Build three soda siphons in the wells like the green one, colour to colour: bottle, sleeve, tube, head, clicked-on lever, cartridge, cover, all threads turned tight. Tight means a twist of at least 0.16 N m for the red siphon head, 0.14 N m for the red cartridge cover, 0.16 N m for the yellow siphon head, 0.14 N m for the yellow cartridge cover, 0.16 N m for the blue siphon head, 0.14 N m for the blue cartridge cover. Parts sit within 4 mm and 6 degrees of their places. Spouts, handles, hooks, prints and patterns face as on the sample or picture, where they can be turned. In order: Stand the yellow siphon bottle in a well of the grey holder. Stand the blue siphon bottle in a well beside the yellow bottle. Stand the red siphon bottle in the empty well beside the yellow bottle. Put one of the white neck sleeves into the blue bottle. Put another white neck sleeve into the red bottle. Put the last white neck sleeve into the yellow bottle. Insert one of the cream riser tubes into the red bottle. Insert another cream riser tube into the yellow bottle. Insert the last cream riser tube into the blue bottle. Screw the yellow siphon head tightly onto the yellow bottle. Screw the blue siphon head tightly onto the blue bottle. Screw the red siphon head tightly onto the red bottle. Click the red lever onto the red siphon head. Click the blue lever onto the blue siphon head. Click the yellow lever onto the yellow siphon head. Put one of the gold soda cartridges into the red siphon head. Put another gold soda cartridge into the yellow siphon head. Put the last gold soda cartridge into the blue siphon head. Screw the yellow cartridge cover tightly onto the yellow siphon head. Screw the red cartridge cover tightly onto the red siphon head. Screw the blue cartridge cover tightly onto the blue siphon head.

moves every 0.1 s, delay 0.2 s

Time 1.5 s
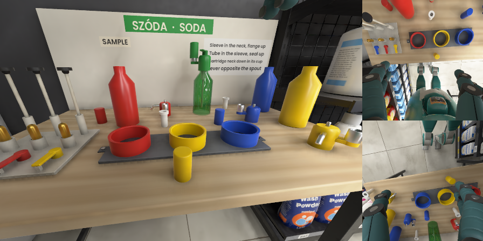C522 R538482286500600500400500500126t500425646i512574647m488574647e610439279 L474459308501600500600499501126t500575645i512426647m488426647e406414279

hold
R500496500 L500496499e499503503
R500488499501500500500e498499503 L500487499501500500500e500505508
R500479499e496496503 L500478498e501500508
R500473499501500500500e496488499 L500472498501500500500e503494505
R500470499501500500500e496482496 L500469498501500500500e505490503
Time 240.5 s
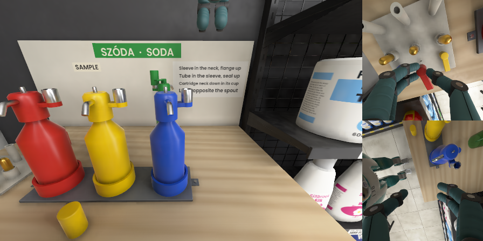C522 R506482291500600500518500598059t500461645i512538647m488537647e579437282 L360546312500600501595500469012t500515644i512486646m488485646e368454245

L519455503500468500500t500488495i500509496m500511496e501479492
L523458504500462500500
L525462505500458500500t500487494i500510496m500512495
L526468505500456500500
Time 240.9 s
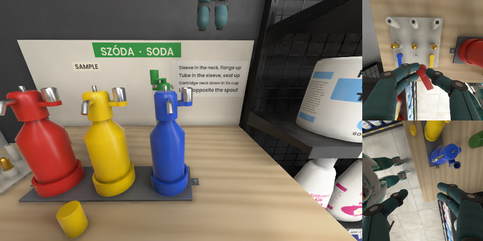C522 R506481291500600500518500598059t500461645i512538647m488537647e579437282 L367526313500600501599500513012t500515645i512487646m488485646e368444241

L526471505500455500500
L526475505499454500500
L527478505499455500500e508487506
L527480505500455500500
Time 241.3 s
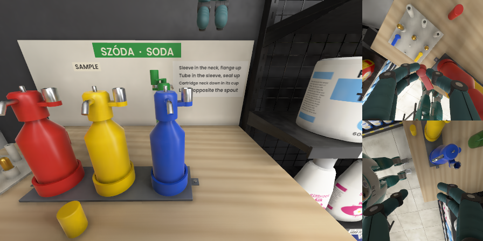C522 R506481291500600500518500598059t500461645i512538647m488537647e579437282 L379513315500600500571500571011t500515644i512487646m488485646e370440242

L526482505500455500500
L526484505500455500500
L526483505500455500500
L527484505500455500500e511487509
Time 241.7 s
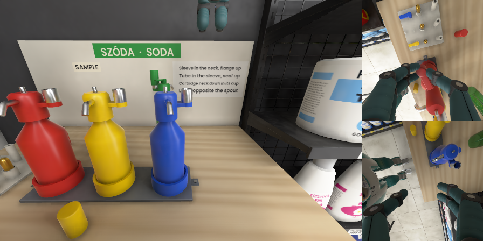C522 R506482291500600500518500598059t500461645i512538647m488537647e579437282 L390505317500600500513500599011t500515644i512487646m488485646e373435245

L527484505500455500500
L527484505500455500500
L525484504500455500500
L525486504500455500500
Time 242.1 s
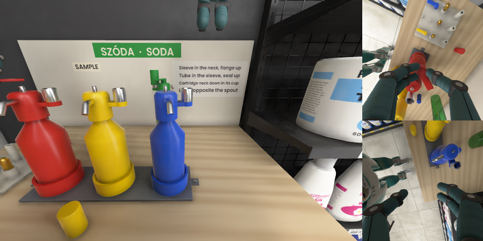C522 R506481291500600500518500598059t500461645i512538647m488537647e579437282 L402498319500600500449500586011t500515644i512487646m488485646e378430248

L525487505500456500500e515486509
L523490504500460500500
L520492504500467500500
L512498502500479500500
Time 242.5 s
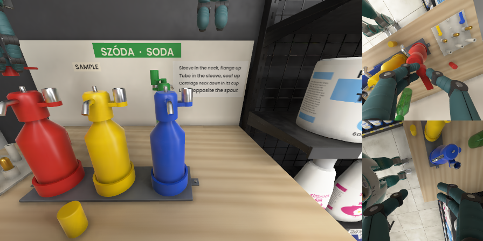C522 R506481291500600500518500598059t500461645i512538647m488537647e579437281 L412492321500600500408500539011t500515644i512487646m488485646e384425252

L504500501500491500500
L501501500500497500500
hold
L500500500
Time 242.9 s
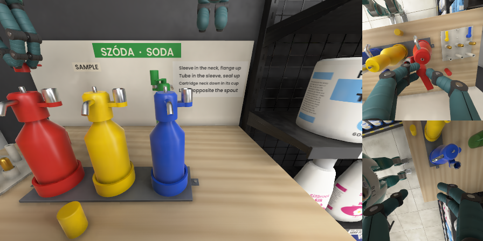C522 R506482291500600500518500598059t500461645i512538647m488537647e579437282 L416492321500600500402500520011t500515644i512487646m488485646e386424253

hold
L499501499500501500500
L499507496500504500500
L498514492500508500500
L498517492500507500500
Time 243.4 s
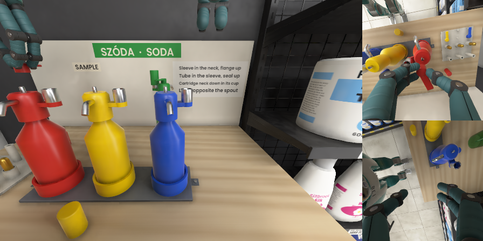C522 R506482291500600500518500598059t500461645i512538647m488537647e579437282 L415493321500600500402500522011t500515644i512487646m488485646e385425253

L498516495500505500500
L499513498
L500511499
L500508500
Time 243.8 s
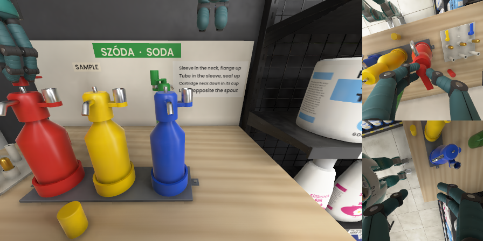C522 R506482291500600500518500598059t500461645i512538647m488537647e579437282 L415500318500600500405500530011t500515644i512487646m488485646e383427252

L500504500
hold
hold
L500505500t500483492i500512495m500514494
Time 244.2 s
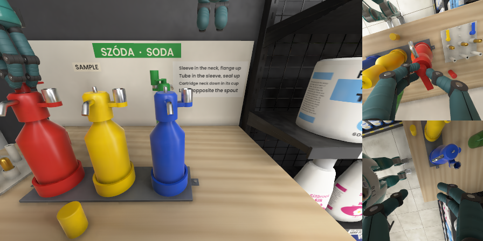C522 R506482291500600500518500598059t500461645i512538647m488537647e579437282 L415502318500600500405500530011t500515644i512487646m488486646e383428253

L500508500t500473485i500520490m500522489
L500510500t500469481i500524488m500525487
L500512500i500523489m500525488
L500513500501500500500t500469481i500523489
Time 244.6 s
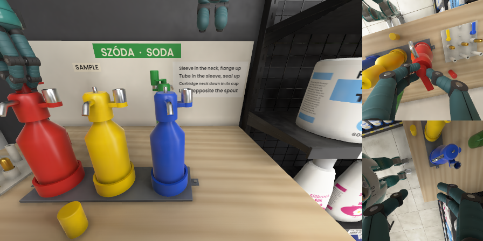C522 R506482291500600500518500598059t500461645i512538647m488537647e579437282 L415503319500600501405500530010t500514644i512488644m488486645e383428253

L500513499502500500500
L500513498503500501500
L500513499504500502500
L499513499
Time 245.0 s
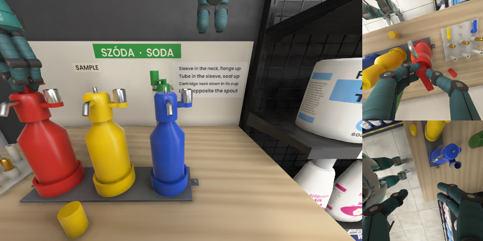C522 R506482291500600500518500598059t500461645i512538647m488537647e579437282 L415503319500600505405498530009t500514643i512488644m488486645e381428252

hold
hold
hold
L499508500496500500500
L499503501494500499500
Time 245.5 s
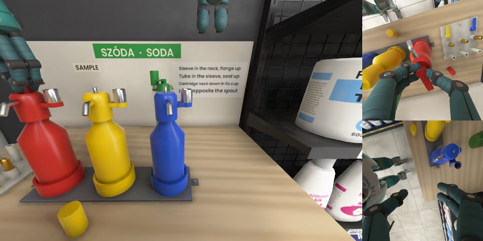C522 R506482291500600500518500598059t500461645i512538647m488537647e579437282 L415503319499600508405496530009t500514643i512488644m488486645e381428251

L500498501494500499500
L500495500
L500494500499500500500
hold
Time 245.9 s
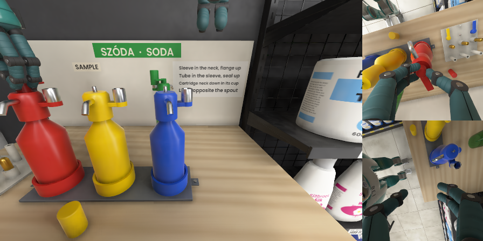C522 R506481291500600500518500598059t500461645i512538647m488537647e579437282 L415502318500600500405500530009t500514643i512488645m488486645e382428252

hold
hold
hold
L500502501t500477488i500519492m500520491
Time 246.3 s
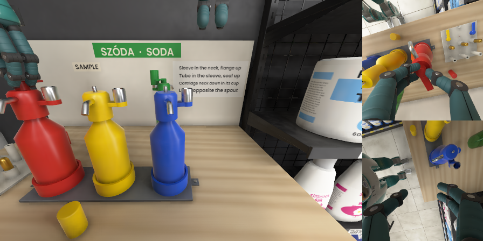C522 R506481291500600500518500598059t500461645i512538647m488537647e579437281 L415501318500600500405500530009t500513643i512488645m488486646e382428252

L500505500t500492497i500507498m500507498
Lt500501500i500499500m500499500
Lt500502500i500498500m500498500
L500502500t500502500i500497500m500497500
Lt500503500i500496500m500496500
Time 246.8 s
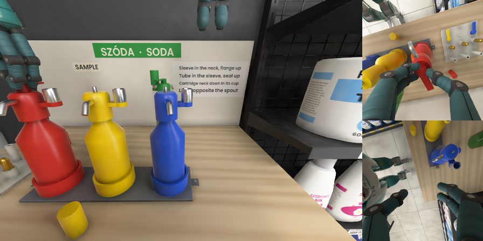C522 R506481291500600500518500598059t500461645i512538647m488537647e579437282 L415502318500600500405500530014t500516644i512486646m488484646e382428253

Lt500506500i500493500m500494500
Lt500507501i500492501
Lt500505501
Lt500502501i500498501m500498501
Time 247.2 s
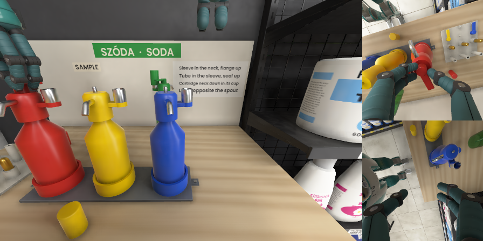C522 R506481291500600500518500598059t500461645i512538647m488537647e579437282 L415502318500600500405500530023t500521644i512481646m488480646e382428253

L500495500e502495499
L500485500
R504498503 L497478500500499500500
R511493509 L490476499500497500500
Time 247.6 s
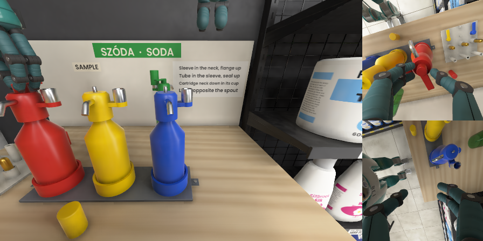C522 R506481291500600500518500598059t500461645i512538647m488537647e579437282 L415499318500600500405500530030t500524645i512477647m488477647e383426252

R522493518 L479486497500494500500t500503500i500497500m500497500
R534495529 L467500497500491500500
R542497536 L457514496499488500500t500503500
R547499539e526504489 L450524495499486500500
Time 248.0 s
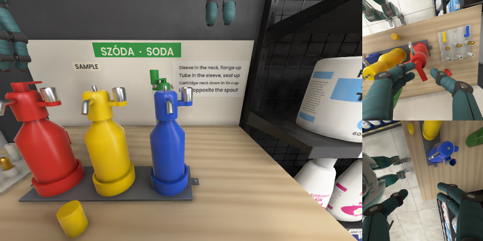C522 R513479297500600500518500598059t500461645i512538647m488537647e585438280 L408493318500600501403500524032t500525645i512476647m488475647e380426248

R548500540e524496486 L448530494500486500500
R547501540501500500500e520497487 L448533494501486500500
R541504535e514503493 L449536494500487501500e487519493
R533506527 L450536495500487501500
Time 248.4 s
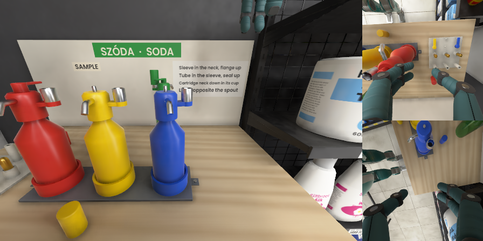C522 R535479316500600499518501598059t500461645i512538647m488537647e596438275 L384506315501600500400501501036t500527645i512474647m488474647e373432243

R521508518 L452538495500487500500
R509504508 L452536495501487500500
R502503502 L453539494500487501500
R500502500 L454542495500487501500
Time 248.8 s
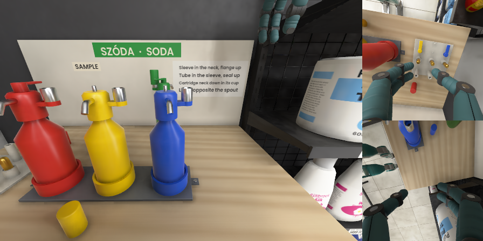C522 R545480324500600499518501598059t500461645i512538647m488537647e598440274 L366519314501600500401501484036t500527645i512474647m488474647e370440242

L458543496500489500500
L463545496500490500500
L472542497501492501500
L482535498501495501500
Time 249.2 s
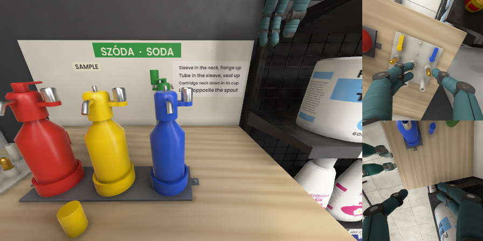C522 R546481324500600500518500598059t500461645i512538647m488537647e599440274 L345540311501600499406501465036t500527645i512474647m488474647e370451248

L491524499
L497513500
L499505501
L500501500
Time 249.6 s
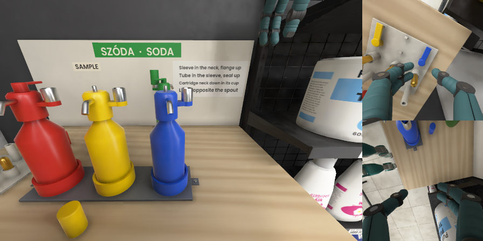C522 R545481324500600500518500598059t500461645i512538647m488537647e599440274 L340551311500600500408500461036t500527645i512474647m488474647e371459251

hold
hold
hold
L501510501500499500500
